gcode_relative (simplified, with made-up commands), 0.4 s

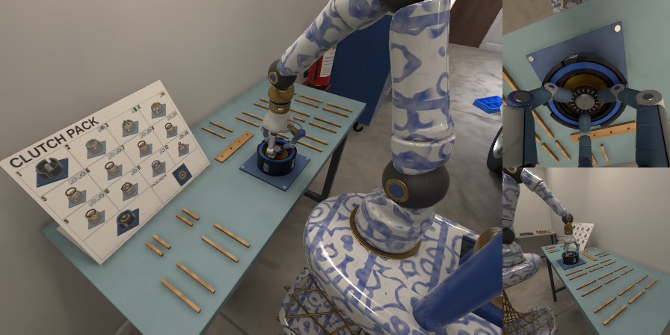R 425 -99 67, 0 0 -100, 73 68 0, 40, tips 0 -31 133, 24 12 133, -24 11 132. Base. Camera 117 472 604, 42 -59 -69, -82 -58 0

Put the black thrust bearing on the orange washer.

G91 G1 X-0.3 Y0.3 Z5.1 A0.0 B0.0 C0.0 S45.2
M100 (thumb) 0.0 -7.1 4.7
M100 (index) 7.8 5.2 3.1
M100 (middle) -7.1 4.0 1.8
